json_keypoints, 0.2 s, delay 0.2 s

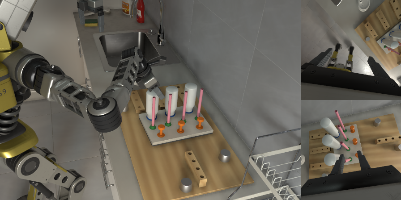R 378 -447 236, 45 -27 -85, -52 -86 0, 40. L 401 -49 396, 0 0 -100, 0 -100 0, 110. Base. Camera -454 -1072 949, 63 51 -58, 64 -77 2
{"right": {"points": [324.0, -414.6, 337.6, 393.4, -421.7, 235.6, 362.5, -472.7, 235.5]}, "left": {"points": [400.6, -49.4, 516.1, 400.6, -114.4, 396.1, 400.5, 15.6, 396.0]}, "base": [0.0, 0.0, 0.000]}

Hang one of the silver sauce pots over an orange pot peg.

{"right": {"points": [342.6, -505.5, 335.5, 416.6, -514.5, 235.5, 378.3, -571.3, 235.7]}, "left": {"points": [400.7, -49.6, 516.2, 400.7, -114.6, 396.2, 400.7, 15.4, 396.2]}}
